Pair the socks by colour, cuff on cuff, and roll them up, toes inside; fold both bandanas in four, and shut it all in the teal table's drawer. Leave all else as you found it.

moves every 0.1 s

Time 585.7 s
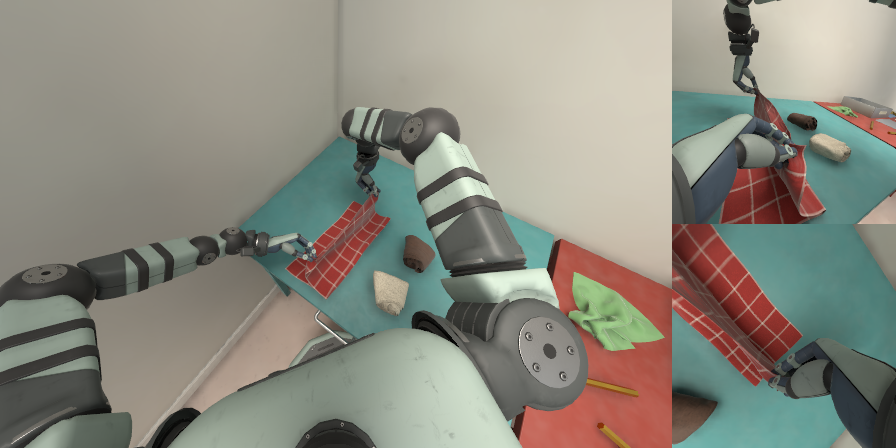C558 R532644366557565450451576542000t513535605i519543606m503541605r489538603e538560326 L481643312572544446438507422000t515458604i517446605m503457607r490457602e396584270 E480558

hold
hold
R509494492502500502500 L508494493502501503500
R517489486505500506500e548480499 L515489487504501507500
R521486484507500508500e557480495 L519487484506500508500
R521486485507500508500 L520487484506500508500
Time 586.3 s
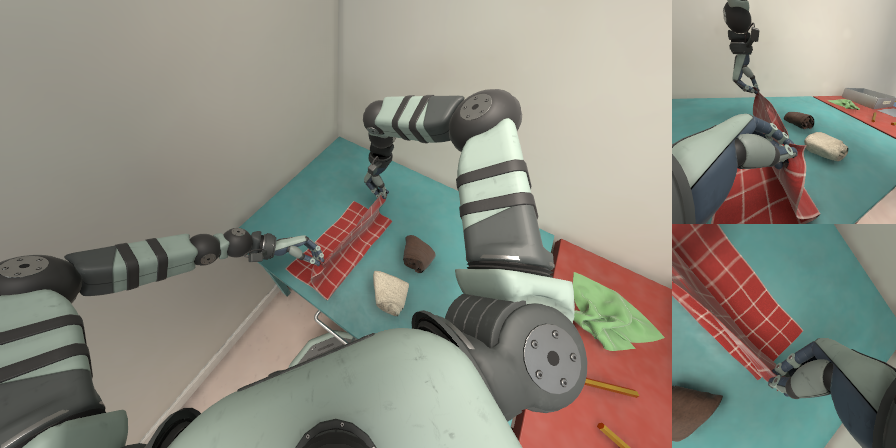C558 R539640361551573456444568548000t513535605i519542606m503541605r489538603e555552325 L487639307568554449437506422000t515458604i517446605m503457607r490457602e396577271 E480558

R519486486507500508500 L518488485505500508500
R518488486507500507500 L516489486505500507500
R516493487506500507500 L515494486505500507500
R516498487505500506500 L514498486505500506500
R517500487505500505500 L514501486505500506500
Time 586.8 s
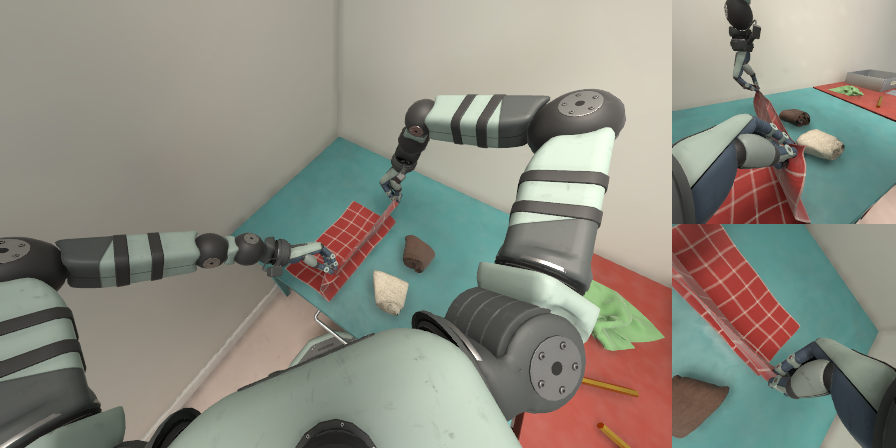C558 R547637355541584465436554555000t513535605i519542605m503540605r489538603e580548317 L496636300560566455437505423000t515458604i517445605m503457607r490457602e398569273 E480558

R517500487505500505500 L515501487505501506500
R517500487505500506500 L515501487505501506500
R514501490504500505500 L512501488504500505500e507496506
R500502499500500500500 L500501498500500500500e500505500
R485502509495500494500 L486503509496500495500
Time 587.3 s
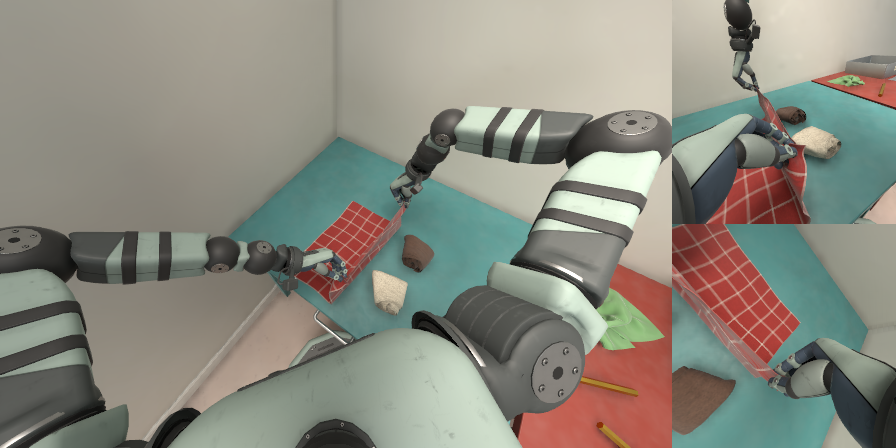C558 R551638352536588469433548557000t514535605i519542605m503540605r489538603e591551310 L499637298556572458436505423000t515458604i517445605m503457607r490457602e400567277 E480558

R476503515493500491500 L477504515494500492500
R475503516493500491500 L476504516493500491500
R478503514493500492500 L479503514493500492500
R481504513493500493500 L482504513494500492500
R482507512494500494500 L483507512495500493500
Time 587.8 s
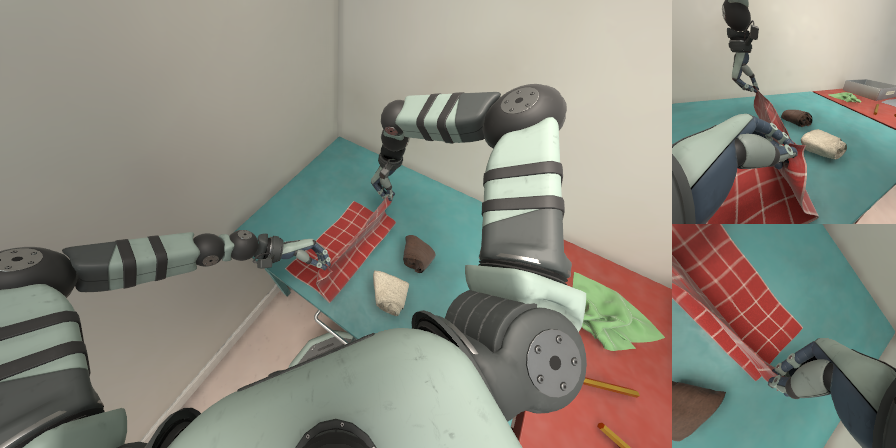C558 R541640360549576457442565549000t514535605i519542606m503541605r489538603e566549322 L489639305565557450437506423000t515458604i517445605m503457607r490457602e397574272 E480558

R482510511496500495500 L483510512496500494500
R482512511497500495500 L483512513496499495500
R482513511496500495500 L483513512496499495500
R483512511496500496500 L483512512496500494500
R484511510497499496500 L485511511496500495500
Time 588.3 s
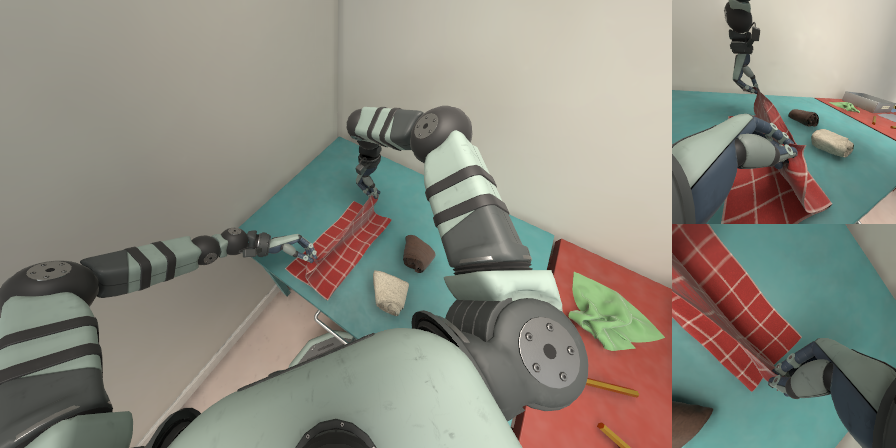C558 R532646367555568451449574544000t514535605i519543606m503541605r489538603e543559327 L480645312571546446438506422000t515457604i517445605m503457607r490457602e397583271 E480558

R490506505 L492506506498500497500
hold
L501499498
hold
hold
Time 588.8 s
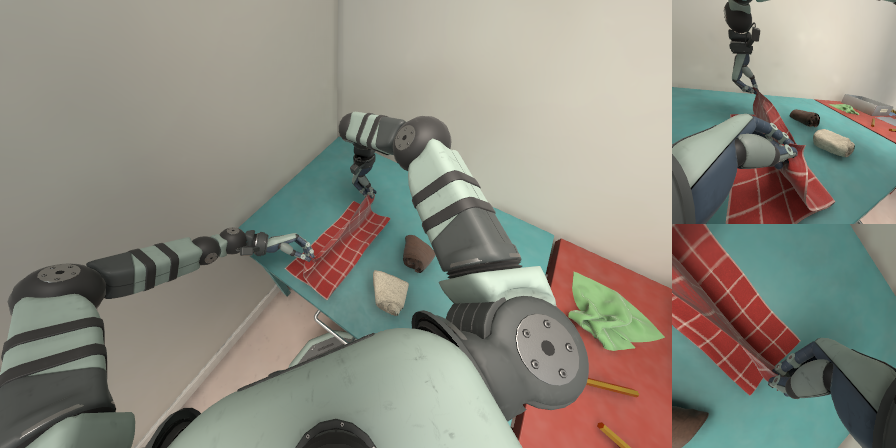C558 R530647368557567452449575543000t514535605i519543606m503541605r489538603e536564327 L478646313572544446438506422000t515457604i517445605m503457607r490457602e398586271 E480558

hold
L499499500
L500499500
hold
hold
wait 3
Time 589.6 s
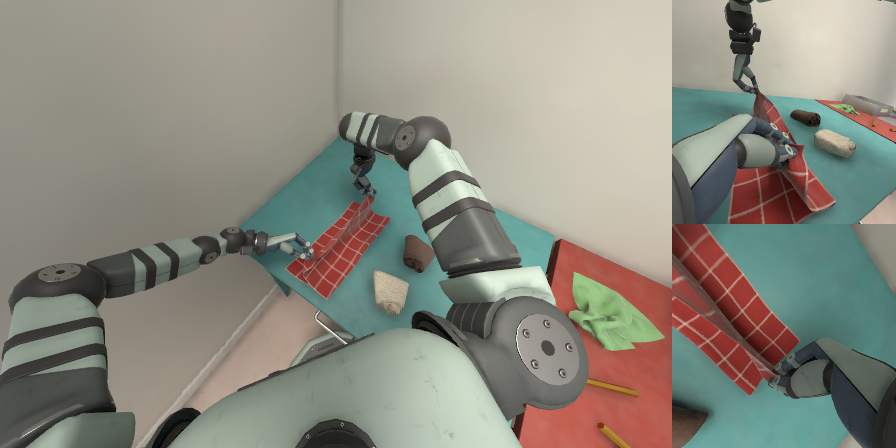C558 R530648368557567452449575543000t514535605i519543606m503541605r489538603e536564327 L478646314572544446438506422000t515457604i517445605m503457607r490457602e398586271 E480558

R509492492502501502500 L509492492503500503500
R518484487504501505500e545478501 L517484485505500506500
R522480484505500506500e553478497 L521481481506500508500
R521481484505500506500 L522482481506500508500
R519481485505500506500 L520483483505500507500e499481501
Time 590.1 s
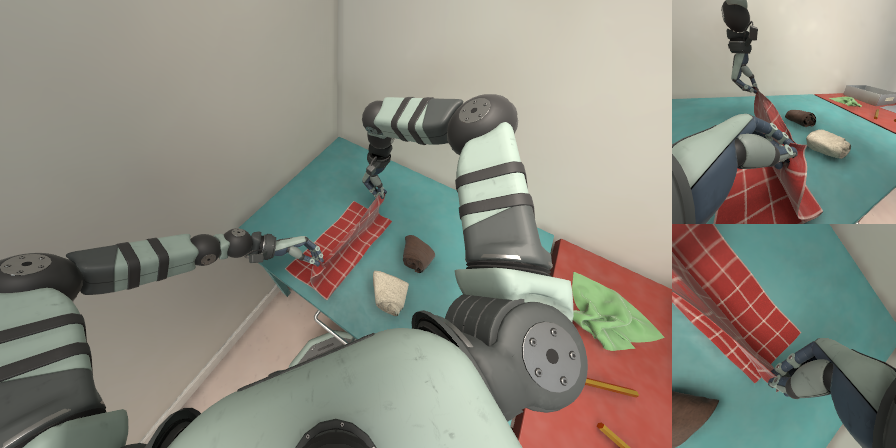C558 R537641362551574456444567549000t514535605i519543606m503540605r489538603e558553325 L486640307567555450437506422000t515457604i517445605m503457607r490457602e396575272 E480558

R518481486505500506500 L519482484505500507500
R518482486505500506500 L519482483506500507500
R519483485505500506500 L520483482506500507500
R519487485505500506500 L520488483506500508500
R518493486505500506500 L519494483506501508500
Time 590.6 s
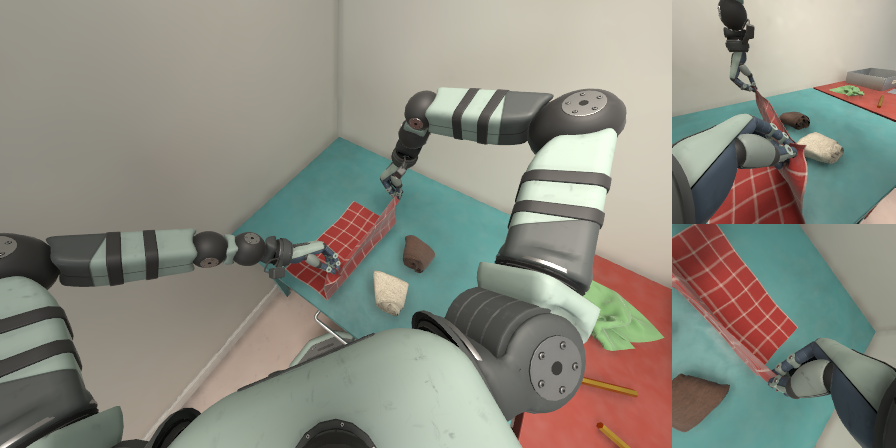C558 R546633356542583463437556554000t514535605i519542606m503540605r489538603e582548315 L497632300560567456437506423000t515458604i517445605m503457607r490457602e399565274 E480558

R518497486505500506500 L519497484506501508500
R518497486505500506500 L518497484506500509500
R518497486505500506500 L518497483506500509500
R518496486505500505500 L518497483506500508500
R519496486506500505500 L518497483506500508500
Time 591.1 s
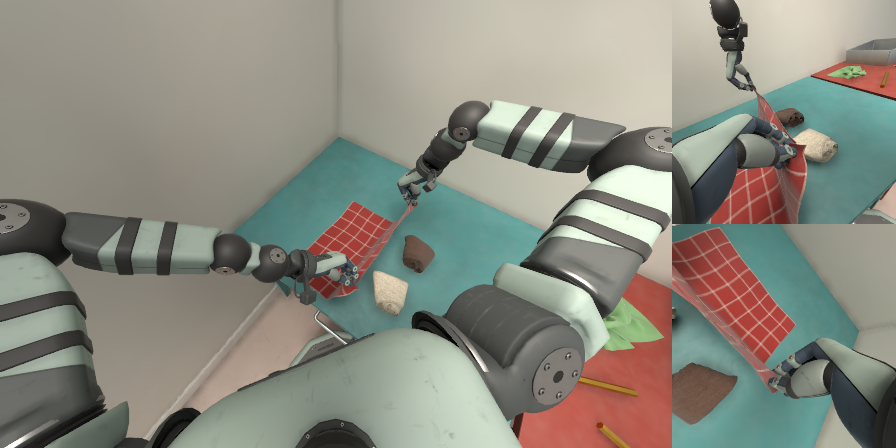C558 R556631348531591473431541559000t514535605i519542606m503540605r489538603e601554303 L508631291546582466436504423000t515457604i517445605m503457607r490457602e410556280 E480558

R517497486505500505500 L517497484506500508500e527486511
R510498491503500503500 L510498490e516493506
L502499496501500501500
hold
hold
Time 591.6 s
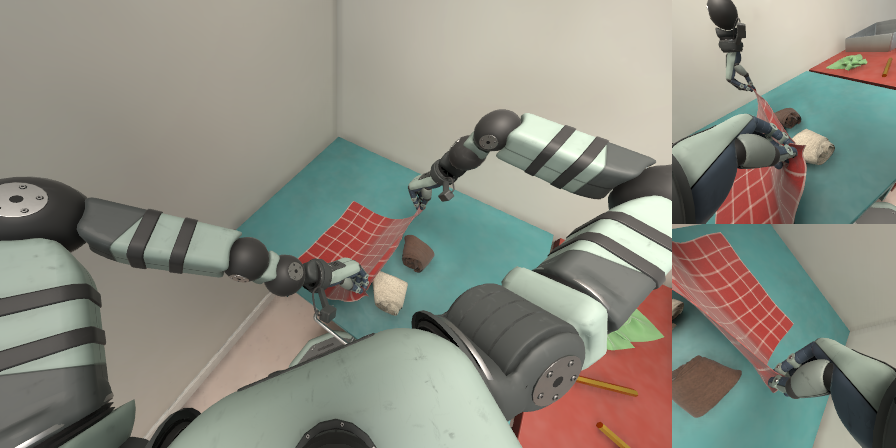C558 R560631345526594478429534561000t514535605i519542605m503540605r489538603e608560295 L513630288540587471436504423000t515457604i517445605m503457607r490457602e417552283 E480558

hold
R502499499
hold
hold
hold
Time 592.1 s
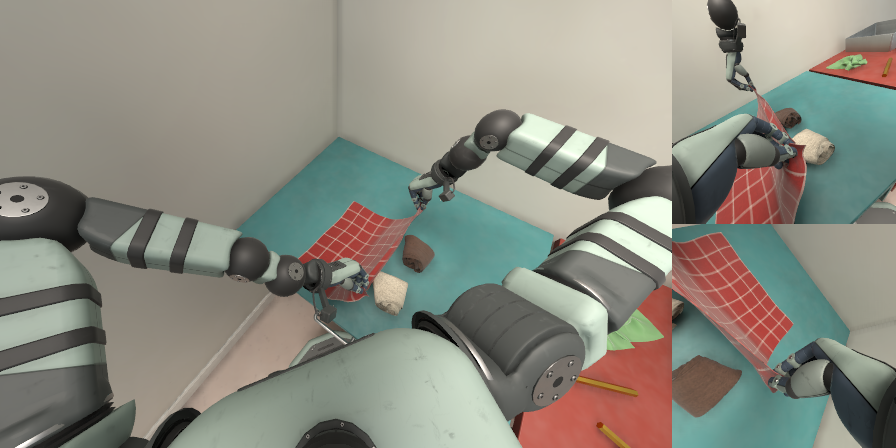C558 R560631345526594478429534561000t514535605i519542606m503540605r489538603e608560295 L513630288540587471436504423000t515457604i517445605m503457607r490457602e417552283 E480558

R494505504498500498500 L493506503497501497500
R489511508495500495500 L487512508494501494500
R486514510494500493500 L484515511493500492500
R486514509495500494500 L484514510494500492500
R488514508495500494500 L485514509494500492500
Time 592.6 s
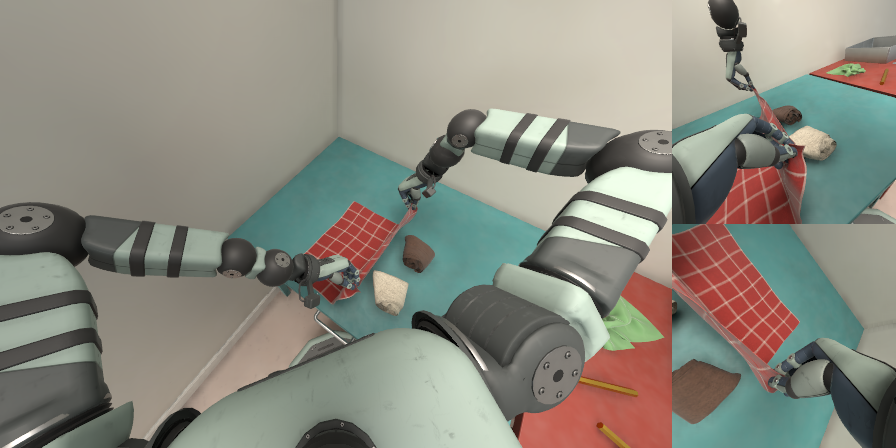C558 R557636348533590471432543559000t514535605i519542606m503540605r489538603e598554305 L509635291547581464436504424000t515457604i517445605m503457607r490457602e409562280 E480558

R488513508495500494500 L486515509494500492500
R486513509495500494500 L484515511494500492500
R483514511495500494500 L482514512494500491500
R482514511495500493500 L481514512494500491500
R482514511494500493500 L481514512493500492500
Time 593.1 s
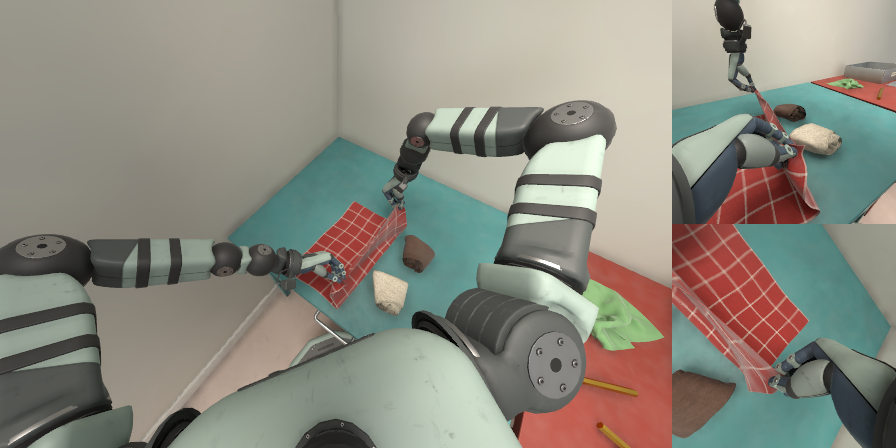C558 R549644354544581462438558553000t514535605i519543606m503541605r489538603e579552318 L499643298559567455436505423000t515457604i517445605m503457607r490457602e401574276 E480558

R482514511494500493500 L482514512493500492500
R483514511495500493500 L483514511494499492500
R483514510495500493500 L483514512494499492500
R483515510495500494500 L483514512494500491500
R482515511495500495500 L482514513494500492500
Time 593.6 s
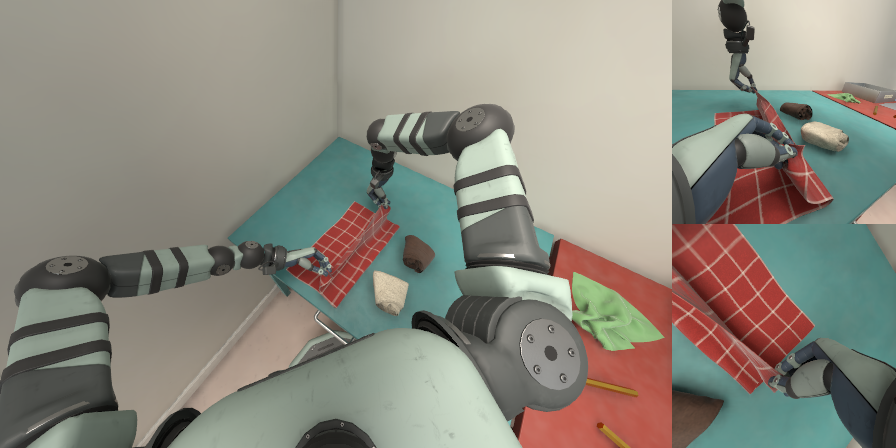C558 R540652360554570453447571546000t514535605i519543606m503540605r489538603e555560327 L490651305569551448437506423000t515457604i517445605m503457607r490457602e400585273 E480558

R482516512496500495500 L481514514495500493500
R482517512497500495500 L481514514495500492500
R483517512497500496500 L481514514495500492500
R482516513498500497500 L481514514495499493500
R481514512498500497500 L482513514495499493500
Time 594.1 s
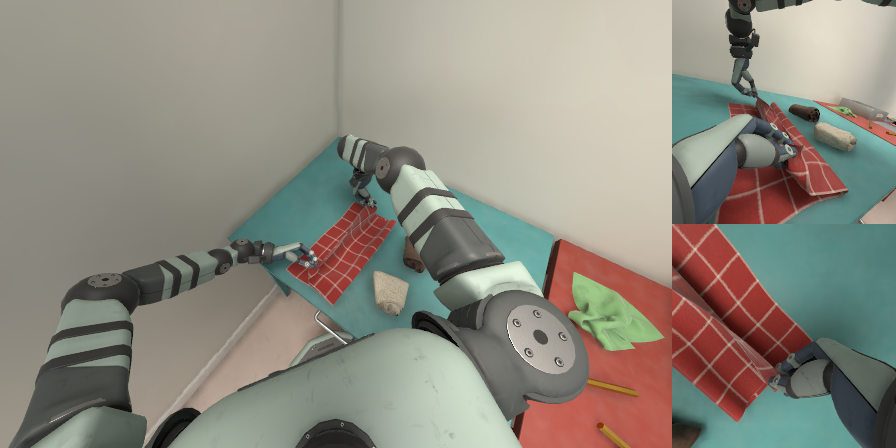C558 R531662368559562448454579541000t514535604i519543606m503541605r489538603e528581325 L479659313575535444438507422000t515457604i517445605m503457607r490457602e404599271 E480558

R483508509498499498500 L485510511496500495500
R487505506499499498500 L489507509
R492504505 L491505508500500499500
R496502502500500499500 L492503507499500499500
R500500499e513506504 L494502504
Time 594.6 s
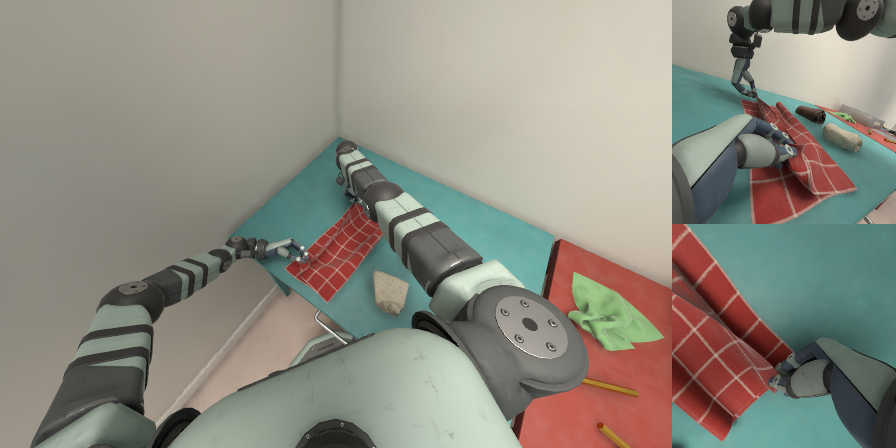C558 R523666373562558447456581538000t514535604i519543606m503541605r489538603e526596321 L472663318577528442438507421000t515457604i517445605m503458607r490457602e409607271 E480558

hold
L500500499
hold
hold
R501498496500500500500
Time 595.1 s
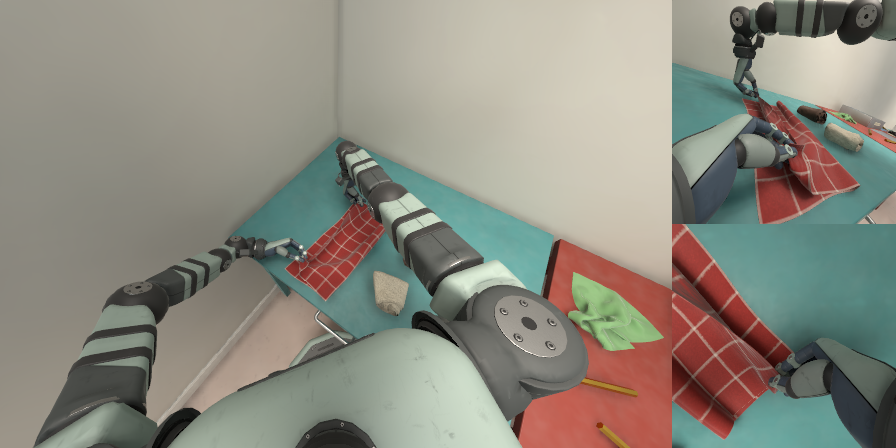C558 R523666373561558447456581538000t514535604i519543606m503541605r489538603e529597321 L471664319577528442438506421000t515457604i517445605m503458607r490457602e410608271 E480558

hold
L501498498
hold
hold
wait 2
R499499499502500502500e498485505 L499500501501500500500
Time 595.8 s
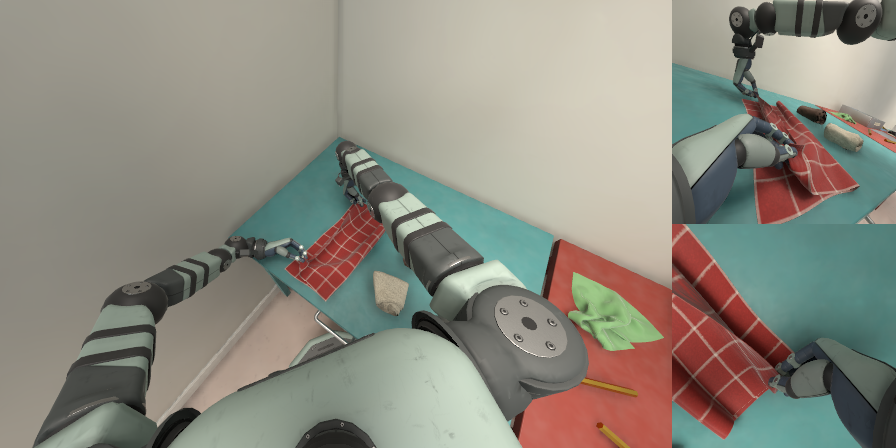C558 R523667373561559447456581538000t514535604i519543606m503541605r489538603e529597321 L471663319577528442438506421000t515457604i517445605m503458607r490457602e409607271 E480558

R497500500504500504500e496473509 L496501503
R496500500504500505500 L495502503501500501500
R497501500504500506500 L495502503
R497502500504500505500 L496501503
R497502501505500505500 L496501503501500501500
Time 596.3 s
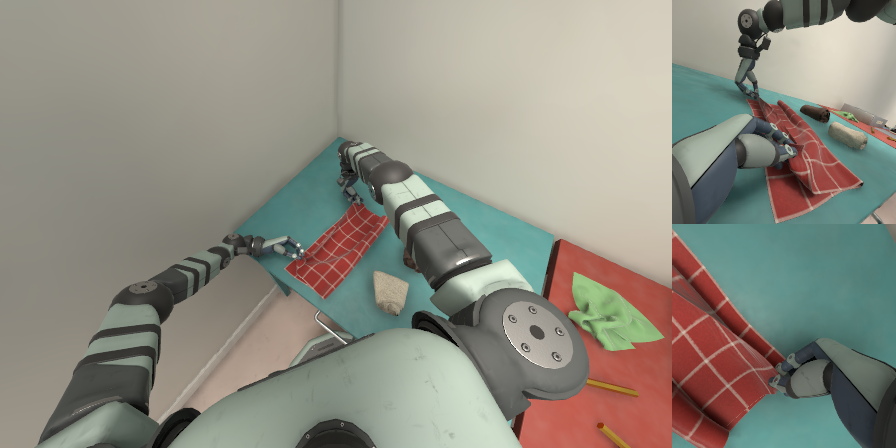C558 R521668375555568452449573544000t514535605i519543606m503540605r489538603e528584324 L469664321576530443438507422000t515457604i517445605m503458607r490457602e411609271 E480558

R496502501505500505500 L495501503
R497501501504500505500 L495501502
L497500501
R500499498
L501499498
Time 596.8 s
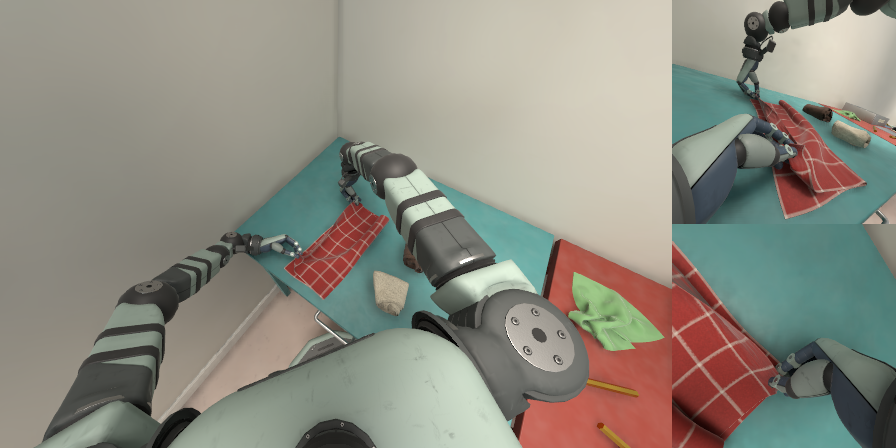C558 R520669376551573455445568548000t514535605i519542606m503540605r489538603e528581325 L467665322576531443438507421000t515457604i517445605m503458607r490457602e413610272 E480558

hold
hold
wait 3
L499499498501500501500t499490495i500507498m500506496r500499501
L498499497t498503499i500502499m500496498r499492501
L497498497501499502500t497519501i500496500m500487500r500484501
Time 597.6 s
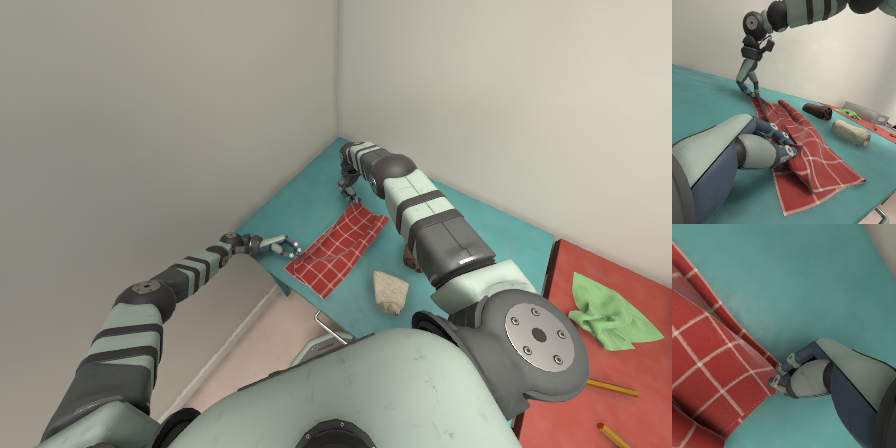C558 R519669376552573455445568548000t514535605i519542606m503540605r489538603e528581325 L466665322576532443438507422000t516458603i518446605m503457605r489454602e412609272 E480558

L497498497501499502500t497524501i500494500m500484500r500486500
L497499497501500501500t497526501i500493501m501484500r501492499
L497499498502500502500t499513500i500496500m500490499r500494499
L493496500504500506500t500505500m500495500r500496500
L488492502507500509500m500499500
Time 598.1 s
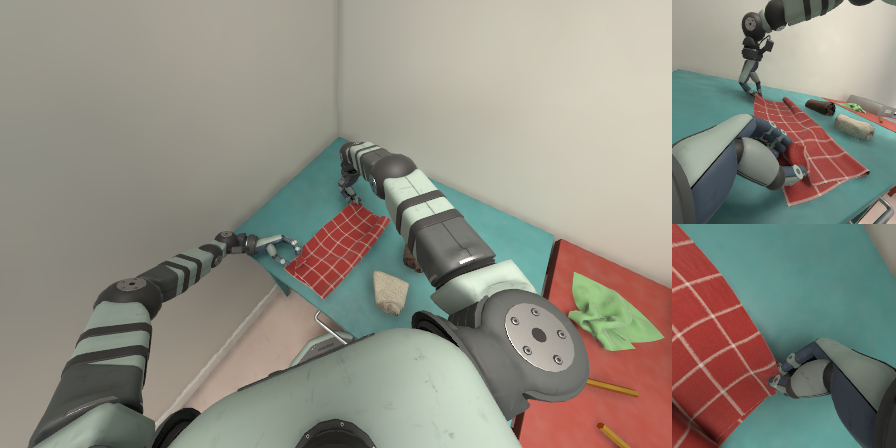C558 R519669376552573455445568548000t514535605i519542606m503540605r489538603e528581325 L463664322574540446438506422031t513483604i518439605m503439605r490440602e408605272 E480558

L486491503508500511500t500499500
L487490503508500511500
L491487500509500512500
L495485496510500514500
L496483494511500515500i500501500
